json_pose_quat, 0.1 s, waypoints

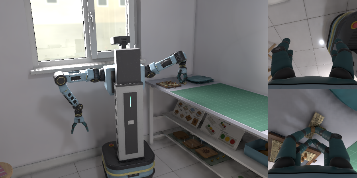R 237 -631 780, 0 0 -100, -77 -64 0, 7, tips 19 -10 131, 19 13 131, -19 6 131, -19 -6 131. L 101 394 458, 0 0 -100, 0 -100 0, 112, tips 19 66 131, 19 -66 131, -19 -66 131, -19 66 131. Base. Camera -1837 407 1365, 93 -24 -28, -26 -97 -2
{"right": {"position": [0.237, -0.631, 0.780], "rotation": [0.000, -0.905, 0.424, 0.001], "gripper": 0.007, "thumb": [0.019, -0.010, 0.131], "index": [0.019, 0.013, 0.131], "middle": [-0.019, 0.006, 0.131], "ring": [-0.019, -0.006, 0.131]}, "left": {"position": [0.101, 0.394, 0.458], "rotation": [0.000, 1.000, 0.000, 0.000], "gripper": 0.112, "thumb": [0.019, 0.066, 0.131], "index": [0.019, -0.066, 0.131], "middle": [-0.019, -0.066, 0.131], "ring": [-0.019, 0.066, 0.131]}, "base": [0.000, 0.000, 0.000]}

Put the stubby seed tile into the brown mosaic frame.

{"right": {"rotation": [0.000, -0.906, 0.423, 0.003], "gripper": 0.000, "thumb": [0.019, -0.002, 0.128], "index": [0.019, 0.001, 0.126], "middle": [-0.019, -0.004, 0.126], "ring": [-0.019, 0.004, 0.126]}, "left": {"position": [0.100, 0.394, 0.458]}}
